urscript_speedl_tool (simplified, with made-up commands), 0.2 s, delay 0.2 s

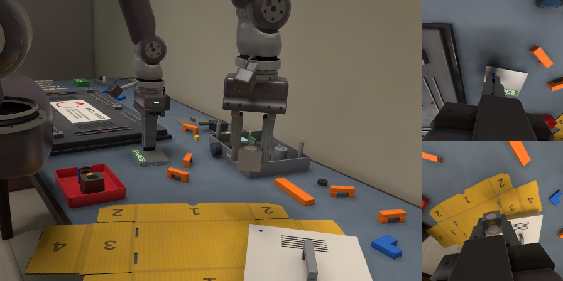R 76 224 633, 1 100 1, 99 0 -11, 36. L -133 327 963, 0 100 0, 41 0 -91, 5. Base. Camera 360, 2 31 95, 100 -6 0

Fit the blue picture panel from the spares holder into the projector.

right: speedl(in_tool([0.000, 0.000, 0.000, 0.00, 0.00, 0.00]), a=5)
right: rq_move(252)
left: speedl(in_tool([0.011, 0.035, -0.100, 0.00, 0.00, 0.00]), a=5)
left: rq_move(255)
set_base([0.000, 0.000, 0.00])
